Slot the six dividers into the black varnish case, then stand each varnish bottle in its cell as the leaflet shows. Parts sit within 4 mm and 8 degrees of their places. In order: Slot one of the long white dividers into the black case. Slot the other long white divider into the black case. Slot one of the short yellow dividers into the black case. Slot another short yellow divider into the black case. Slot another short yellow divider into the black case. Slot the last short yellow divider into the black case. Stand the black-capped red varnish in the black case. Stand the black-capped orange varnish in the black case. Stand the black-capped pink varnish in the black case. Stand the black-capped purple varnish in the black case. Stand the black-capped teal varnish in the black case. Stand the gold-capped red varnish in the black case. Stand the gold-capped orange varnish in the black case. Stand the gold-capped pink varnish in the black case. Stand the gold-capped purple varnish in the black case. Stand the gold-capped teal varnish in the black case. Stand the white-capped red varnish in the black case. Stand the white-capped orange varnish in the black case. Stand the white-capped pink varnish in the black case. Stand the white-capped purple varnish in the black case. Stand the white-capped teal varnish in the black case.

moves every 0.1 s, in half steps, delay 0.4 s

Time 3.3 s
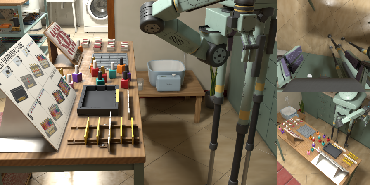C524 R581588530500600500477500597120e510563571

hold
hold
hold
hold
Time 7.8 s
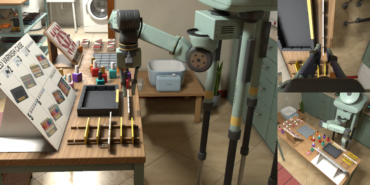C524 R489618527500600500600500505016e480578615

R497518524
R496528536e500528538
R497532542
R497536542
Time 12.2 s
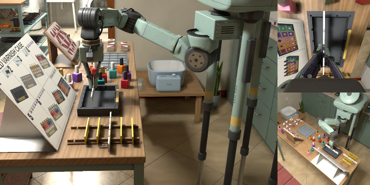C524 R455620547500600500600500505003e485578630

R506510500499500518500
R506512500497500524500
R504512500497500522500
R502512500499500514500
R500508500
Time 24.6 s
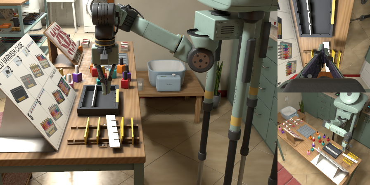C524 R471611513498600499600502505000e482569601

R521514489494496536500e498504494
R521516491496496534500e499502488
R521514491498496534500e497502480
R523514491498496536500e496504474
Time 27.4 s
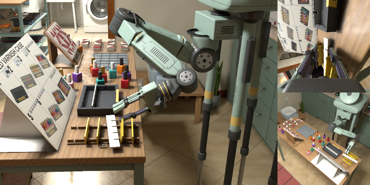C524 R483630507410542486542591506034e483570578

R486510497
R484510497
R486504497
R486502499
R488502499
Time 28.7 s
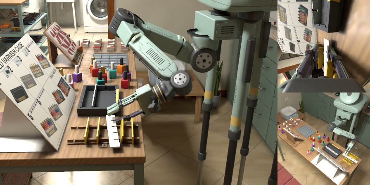C524 R478632506410542486542591506034e482571580

hold
hold
hold
hold
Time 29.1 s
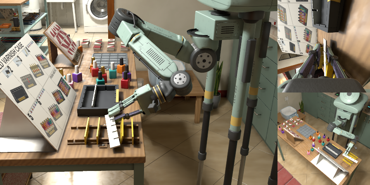C524 R478632506410542486542591506015e482571580

hold
R500498500
R500488500
R500478500
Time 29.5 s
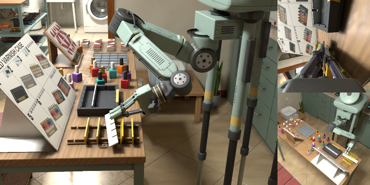C524 R478632506410542486542591506003e482571580

R500472502
R500470500
R500472500
R500478500
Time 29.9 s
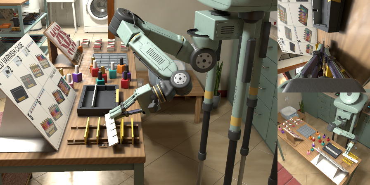C524 R478631506410542486542591506003e482570580

R500488500
hold
hold
R500500500
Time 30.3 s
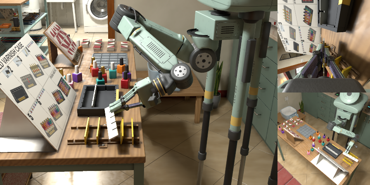C524 R479625506411542486542591506003e483567583

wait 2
R497494512502500494500
R494488526501500486500
R489482545503500476500
R485478557502502468500
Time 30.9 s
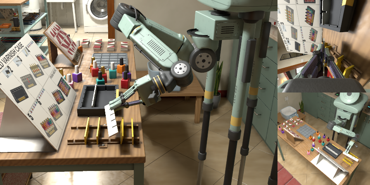C524 R478623506410542486542591506003e484567583

R482478563502504464500
R482480567504504462500e499528608
R482486567504502462500
R482492567504502462500
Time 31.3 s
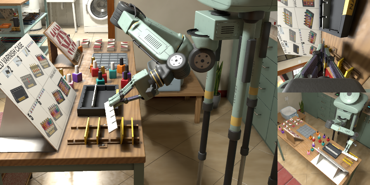C524 R477621511415551487550586507003e483566593

R482496569504504462500
R482496569506504462500
R482496569506504462500
R484496567506504462500
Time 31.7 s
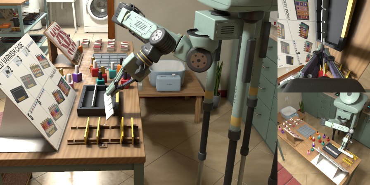C524 R474617525432572489572569508003e483571616

R484496567506504464500e523508549
R484494567506504462500e527496546
R484492569506504462500e526492538
R484494565506502464500e526486530
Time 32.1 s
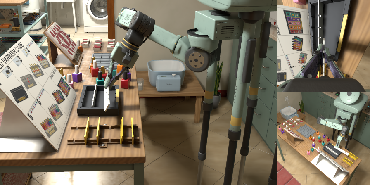C524 R470616540454589493588546508003e486578632

R485498557506502470500e519490523
R489500545505502476500e509500513
R494514528503502484500
R497526516502502492500
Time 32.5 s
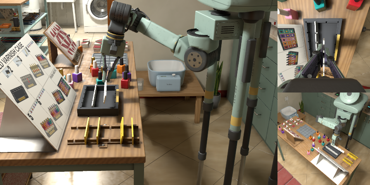C524 R467615554481598497598520507003e491579642

R498524506502500498500
R500514502
R500508498
hold
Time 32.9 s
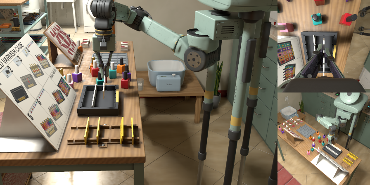C524 R464616564499600500600501506003e493579646

R500502500
hold
hold
hold
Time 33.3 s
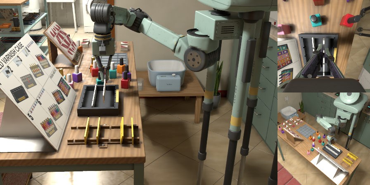C524 R464619565500600501600499506003e493581646

R502506498499502510500
R506512498499502520500
R506514500497502524500
R504512500497500522500
R502512500499500514500
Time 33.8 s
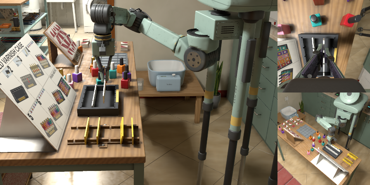C524 R464620564500600501600500506003e493581646

R502508500
R500506502
R500504506
hold
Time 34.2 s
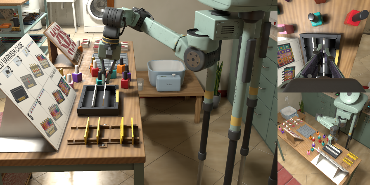C524 R465623564483599500599517505003e496581650

R502502504
R504502502502500496500
R504502500502500494500
R500502500501500488500
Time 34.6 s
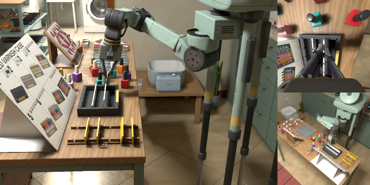C524 R466623565483598499598517505003e497581651

R496504498503500480500
R494504498503500478500
R494506500503500480500
R496504500
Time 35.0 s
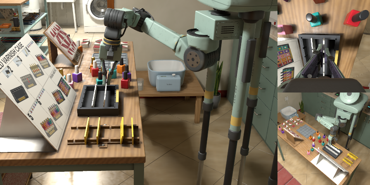C524 R466623565485599500599515505003e496582651

R498504500504502496500
hold
R500502500502500500500
hold
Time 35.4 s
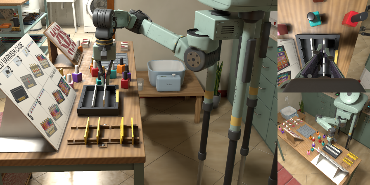C524 R464624564500600500600500505003e494583648

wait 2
R500502500502502500500
R498502502
hold
R500502502504502500500
R500500500
hold
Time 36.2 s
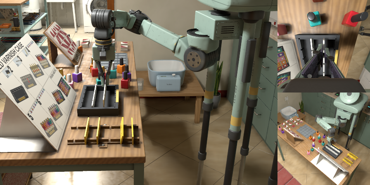C524 R464624564500600500600500505003e493583648

hold
hold
R500504500502500502500
R500510498
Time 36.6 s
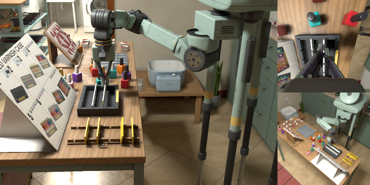C524 R464624564500600502600500504003e493583647

R500516498
R500518498
R500514500
R500508500500500500510
R500504500
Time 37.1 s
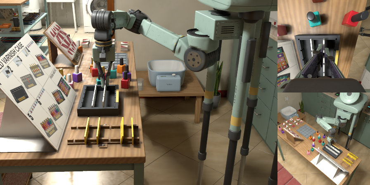C524 R464625564500600503600500504003e493583647

hold
hold
R500496500
R500480500
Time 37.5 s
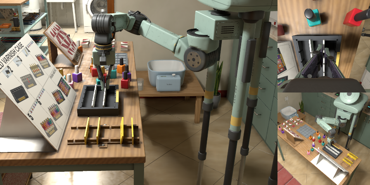C524 R464628564500600503600500505005e492584647

R502462496
R507444482
R512436461
R520448435
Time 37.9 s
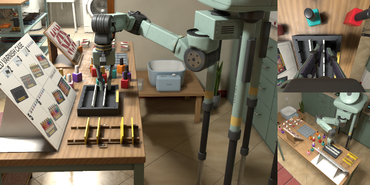C524 R464628564500600503600500505016e492584647

R529470412
R532490402
R532498398
R534500396498500500500
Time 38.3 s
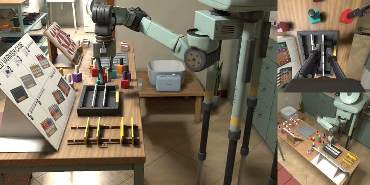C524 R466618560500600502600500505016e492578643

R534500398
R534500398
R534500398498500500500
R534502396
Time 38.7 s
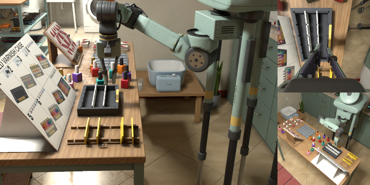C524 R472614540500600503600500505016e486572626

R532500398496500500500
R532500398
R534500396
R534502396
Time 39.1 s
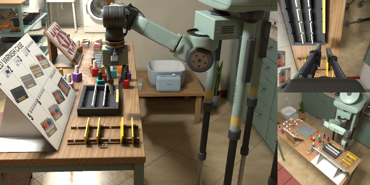C524 R479614519500600502600500504016e482569606

R532502400
R529504412
R524506426
R513516455
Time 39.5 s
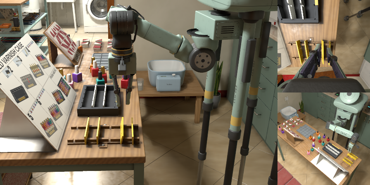C524 R486614497500600501600500504016e483568585

R505526478496500500500
R500524494
R498514500
R500508502
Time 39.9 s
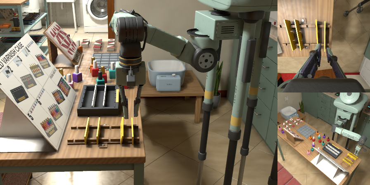C524 R493614478500600501600500504016e487569566

hold
R500502500
hold
hold
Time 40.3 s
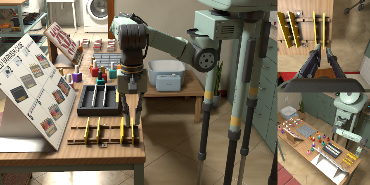C524 R493618475500600500600500504016e487571564

R500512500
R500524500
R500536500
R500540500
R500536500
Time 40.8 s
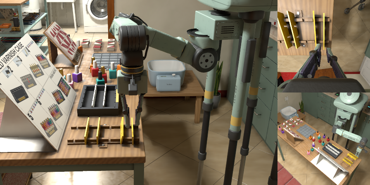C524 R493619475500600499600500504016e486572565

R500526500
R500514500
R500506500
hold
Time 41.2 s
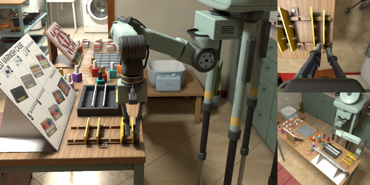C524 R494627475500600500600500505016e485574565

R500500500500500500484
R500500500
hold
hold
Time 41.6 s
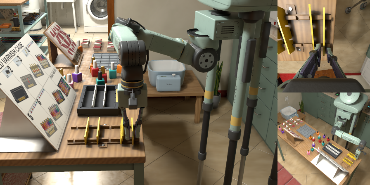C524 R493630475500600500600500504016e484576565

hold
hold
hold
hold
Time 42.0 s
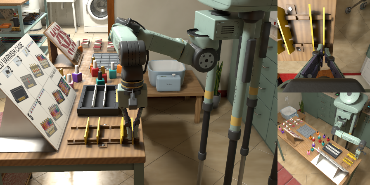C524 R493630475500600500600500504003e484576565

R500488500
R500470500
R500444502500498500500
R498422506502496500500
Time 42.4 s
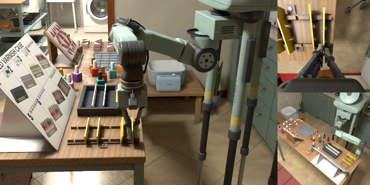C524 R493630475500600500600500504003e484576565

R495418514502488500500
R491432525500480500500
R486456535500474500500
R483480543500468500500
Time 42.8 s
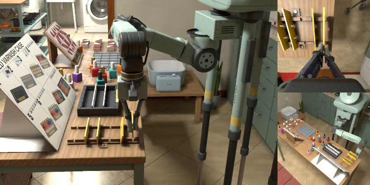C524 R493621475500600499600500505003e485573565

R483494547500464500500
R483500547500462500500
R483500547502462500500
R483500547502462500500
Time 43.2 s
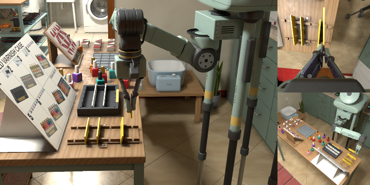C524 R491609481500600500598500521003e487568568

R483500547502462500500
R483500547500464500500
R483500549500462500500
R483502547502462498500
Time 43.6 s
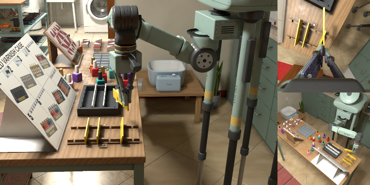C524 R488609491500600500588500547003e483569578

R483500547502462498500
R483500547500464500500
R483500549500464500500
R483500547502464500500
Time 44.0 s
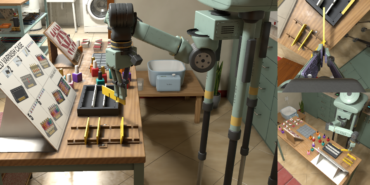C524 R484609502499600499572501570003e481572588

R481500547502462500500
R483500547500462500500e505498546
R483500547500464500500e509490550
R483500549500462500500
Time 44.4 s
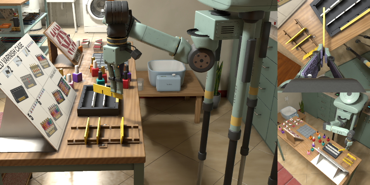C524 R480609512500600499550501586003e479575597

R483500547500462500500e503510542
R483500545502464500500e511496543
R486508541502470500500e512492539
R490522533500476500500e504510534
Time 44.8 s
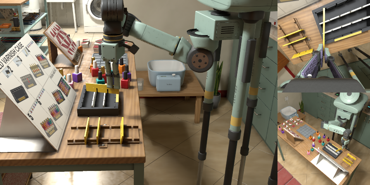C524 R477609522500600499525501597003e479576606

R491536521500484500500e497522524
R495540510
R498534504502496500500
R500522500500498500500
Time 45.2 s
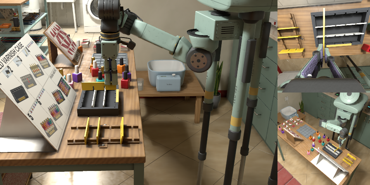C524 R473610531500600500501500600003e481577616

R502512498
R500506500
R500502500
hold
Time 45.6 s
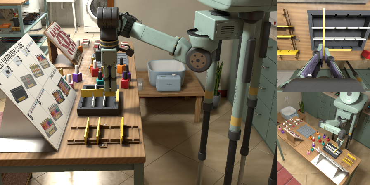C524 R472617533500600501495499600003e480581619

hold
R502504502490500503500
R504510504480500505500
R502512508474500504500
R500510506476500499500
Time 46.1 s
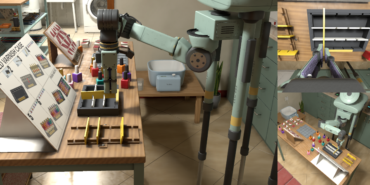C524 R472619533500600500495500600003e480582620

R496508502
R496506500
R498506500500500500500
R500506500
